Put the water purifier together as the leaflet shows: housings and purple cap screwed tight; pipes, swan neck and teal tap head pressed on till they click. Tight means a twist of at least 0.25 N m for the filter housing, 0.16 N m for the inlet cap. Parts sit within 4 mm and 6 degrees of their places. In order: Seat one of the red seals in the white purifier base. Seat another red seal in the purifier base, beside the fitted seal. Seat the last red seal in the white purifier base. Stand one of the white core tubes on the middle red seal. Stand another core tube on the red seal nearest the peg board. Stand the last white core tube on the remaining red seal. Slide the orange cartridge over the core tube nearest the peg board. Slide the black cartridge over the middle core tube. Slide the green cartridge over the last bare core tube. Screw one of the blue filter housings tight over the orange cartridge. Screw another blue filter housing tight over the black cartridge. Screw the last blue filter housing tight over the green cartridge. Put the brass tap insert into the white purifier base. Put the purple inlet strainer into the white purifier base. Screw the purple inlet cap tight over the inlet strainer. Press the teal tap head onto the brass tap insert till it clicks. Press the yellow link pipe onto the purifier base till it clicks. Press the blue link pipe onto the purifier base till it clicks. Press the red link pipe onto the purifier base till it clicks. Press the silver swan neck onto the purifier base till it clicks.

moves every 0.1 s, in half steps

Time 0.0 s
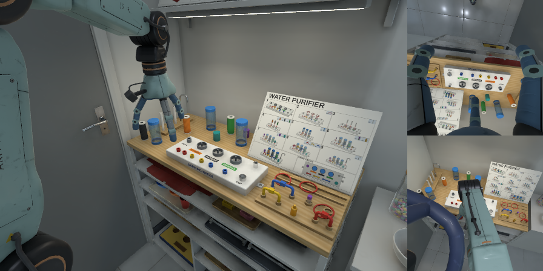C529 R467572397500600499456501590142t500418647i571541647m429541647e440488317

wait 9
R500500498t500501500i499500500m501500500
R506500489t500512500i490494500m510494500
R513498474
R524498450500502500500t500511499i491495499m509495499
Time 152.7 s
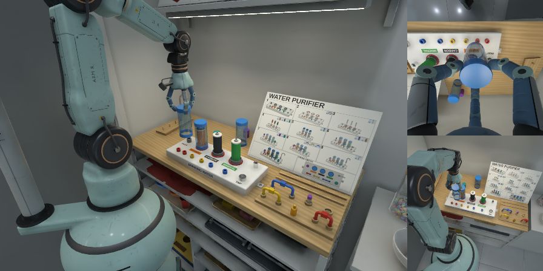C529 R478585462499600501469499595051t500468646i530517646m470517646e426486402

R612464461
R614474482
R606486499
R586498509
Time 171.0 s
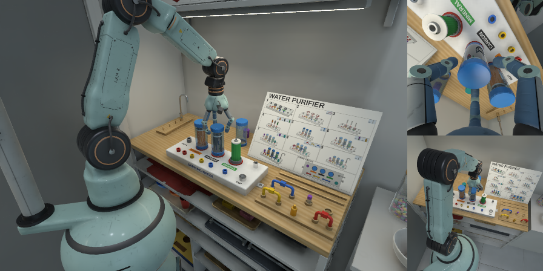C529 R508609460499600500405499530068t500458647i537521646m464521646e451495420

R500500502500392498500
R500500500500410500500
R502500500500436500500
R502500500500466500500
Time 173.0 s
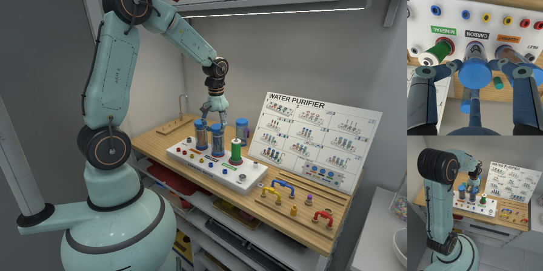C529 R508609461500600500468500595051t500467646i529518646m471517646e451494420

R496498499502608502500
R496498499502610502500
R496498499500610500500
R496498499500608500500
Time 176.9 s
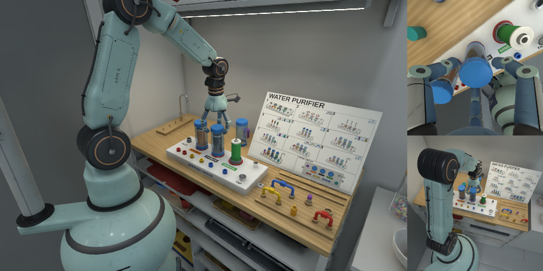C529 R508609461500600499483499401067t500458646i536521646m464520646e451495420

R498500500500392500500
R498500500500392500500
R498500500500392500500
R500500500500392500500
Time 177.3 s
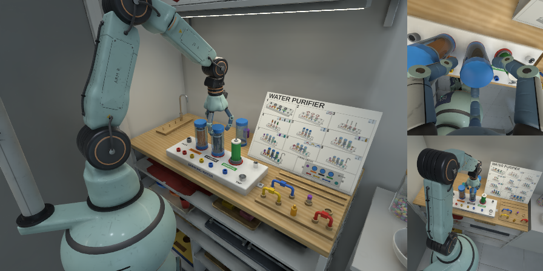C529 R508609461500600499561500420068t500458646i536521646m464521646e451495420

R500500500500392500500
R500500500500392500500
R498500500500394500500
R500500498500396500500
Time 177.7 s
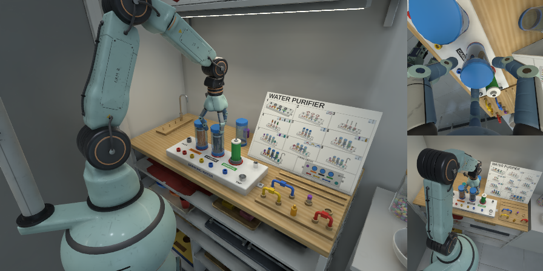C529 R507609461500600500599500490068t500458646i536521646m464521646e451495420

R500500498500394500500
R500500500500392500500
R500500500500394498500
R500500498500396498500
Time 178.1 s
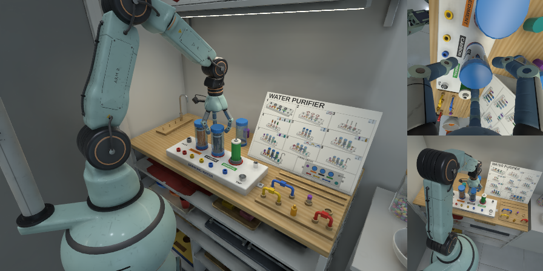C529 R508609461500600500576500565068t500458646i536521646m464521646e450494420

R500500498498392500500
R500500500498392500500
R500502500500392500500
R500500500500394500500
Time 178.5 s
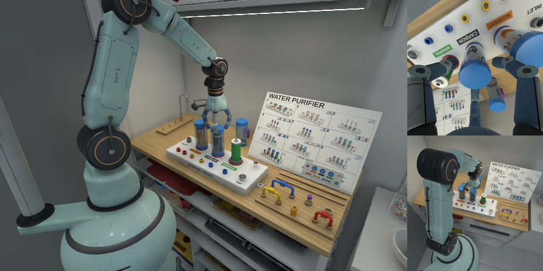C529 R508609460499600500504500600068t500458646i536521646m464521646e451494420

R502500498498392500500
R502500500498392498500
R502500500500396498500
R500500500500412500500
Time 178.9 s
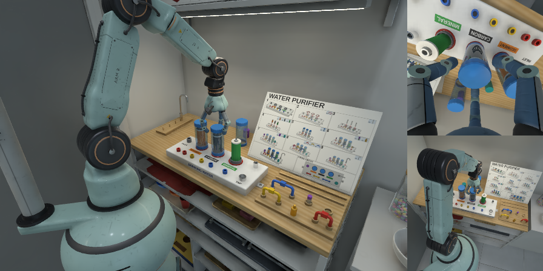C529 R508609460500600500432500573068t500458646i536521646m464521646e451494420

R500500500500436500500
R500500500500464500500
R500500500
hold
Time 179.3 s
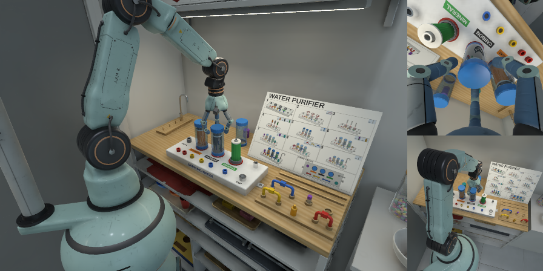C529 R508609460500600500417500556068t500458646i536521646m464521646e451494420

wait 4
R500502500
hold
hold
hold
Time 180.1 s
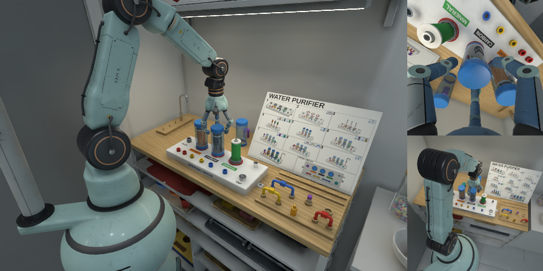C529 R508610460500600500417500556068t500458646i536521646m464521646e451495420

R500500500500502500500t500511500i491495500m510495500
R500500500500504500500t500505500i493496499m507496499
R500500500500508500500i497498500m503498500
R500500500500514500500i496498500m499500500
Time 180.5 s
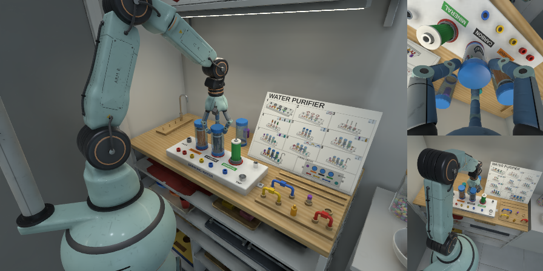C529 R508610461500600500420500560057t500463646i531517646m468519646e451495420

R500500500500530500500t500505499i495497499m506496499
R500500500500550500500t500514497i484491495m517490495
R500500500500572500500t500521493i475486489m526485489
R498500500500588500500t500521493i473486488m527484488
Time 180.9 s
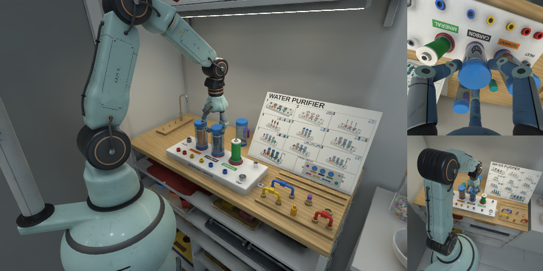C529 R508610460500600500454500589052t500467646i529515646m470518646e451495420

R498500500500594500500
R498500500502596502500
R498500500502596502500
R498500500500596500500
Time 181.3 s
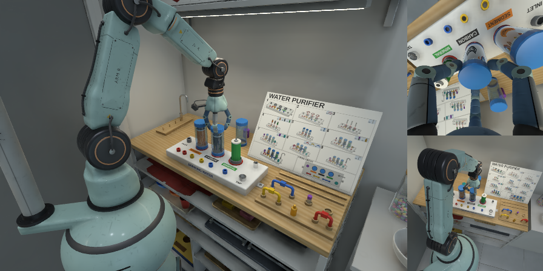C529 R508610461500600500525500597051t500467646i528516646m470518646e451495420

R498500500500596500500
R498500498502598500500
R498500498502598500500
R498500500500598502500
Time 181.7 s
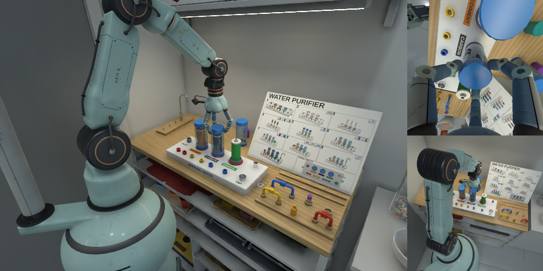C529 R508610461500600500584500554051t500468646i529516646m470519646e451495420

R498500500500596502500
R498500498500592500500
R498500498502580500500
R498500498502566500500
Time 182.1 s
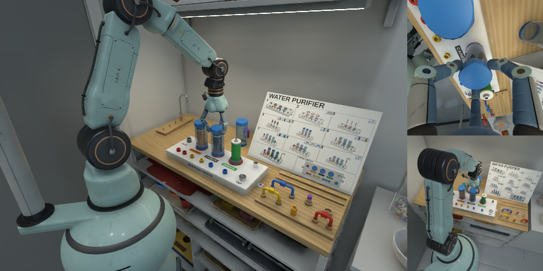C529 R508610461500600500600500493051t500468646i529516646m470519646e451495420

R498500498500554500500i473486487m526483488
R496500499500544500500
R496500499500542500500
R496500497500540500500
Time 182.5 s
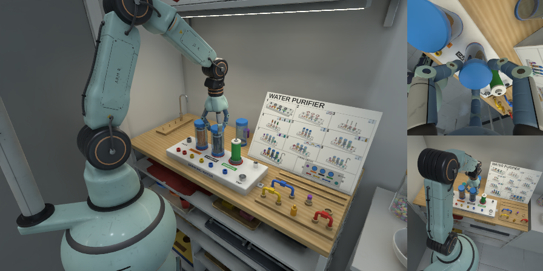C529 R508610461500600500591500459051t500468646i529516646m471519646e451495420

R496498497500542502500
R496498497502542502500
R496500497502540500500i472487487m525482488
R496498499500540500500
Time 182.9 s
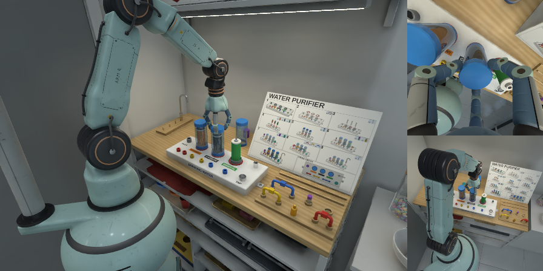C529 R508610461500600500574500433051t500468646i530516646m471519646e451495420

R496498499500540500500
R496498499500540500500
R496498499500540500500
R496498499500540500500
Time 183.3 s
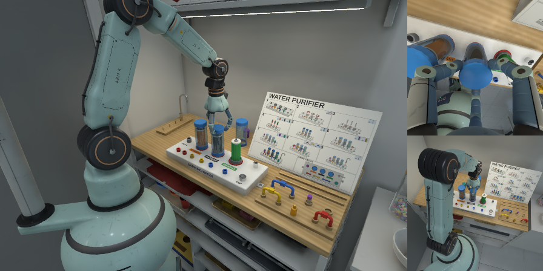C529 R508610461500600500550500413051t500468646i529516646m471519646e451495420

R496498499500540500500i471488487
R496498499502540500500
R496498499502542500500
R496498499500540500500
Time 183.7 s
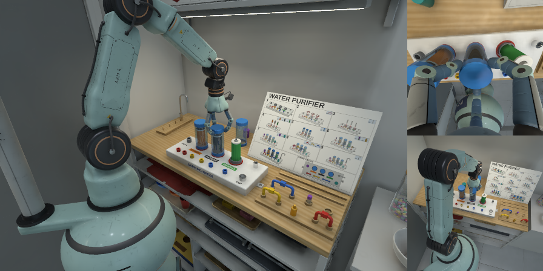C529 R508610461500600500522500402051t500467646i532514646m473521646e451495420

R498498500500530500500i469491487m522480489
R500500500500488500500i467493487m520478489
hold
hold
